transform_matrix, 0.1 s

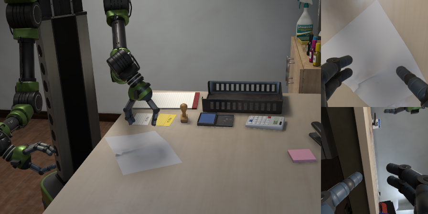R 595 -345 15, 70 72 0, 0 0 100, 39, tips 0 -29 146, 12 28 147, -12 28 147. L 673 -6 95, 0 0 -100, 80 59 0, 71, tips 0 45 145, 12 -44 146, -12 -44 146. Camera 1964 -700 714, -80 48 -36, 53 84 -6
right matrix: -0.717 0.001 0.697 0.595 0.697 -0.002 0.717 -0.345 0.003 1.000 0.001 0.015; gripper: 0.039; thumb: 0.000 -0.029 0.146; index: 0.012 0.028 0.147; middle: -0.012 0.028 0.147
left matrix: -0.595 0.804 0.003 0.673 0.804 0.595 -0.001 -0.006 -0.003 0.001 -1.000 0.095; gripper: 0.071; thumb: 0.000 0.045 0.145; index: 0.012 -0.044 0.146; middle: -0.012 -0.044 0.146

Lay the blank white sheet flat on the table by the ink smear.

right matrix: -0.717 0.002 0.697 0.595 0.697 -0.002 0.717 -0.345 0.002 1.000 0.000 0.014; gripper: 0.040
left matrix: -0.643 0.766 0.002 0.673 0.766 0.643 0.000 0.002 -0.001 0.001 -1.000 0.097; gripper: 0.072
